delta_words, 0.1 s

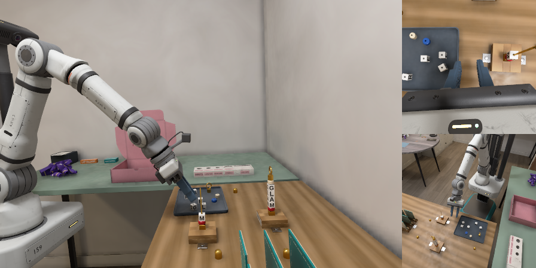R -42 250 660, 53 85 6, 11 0 -99, 28. Camera 329, -1 11 99, 100 6 0

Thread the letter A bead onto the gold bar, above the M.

R left 1 down 3 away 58 ccw 5
